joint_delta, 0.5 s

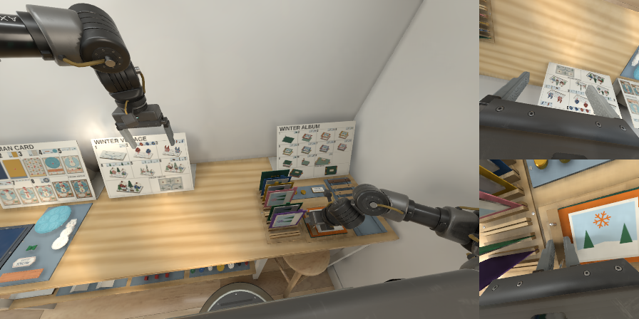R joints 29 65 -59 123 -56 -41 -55, 381 -351 35, 31 11 -94, 0 -99 -12, 19. L joints 124 22 -120 91 -74 31 154, 563 219 379, 0 0 -100, 0 100 0, 110. Torso joints 803. Base. Camera 130 -10 714, 69 -9 -72, -13 -99 0

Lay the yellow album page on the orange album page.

R488509504495527510469515 B500500500
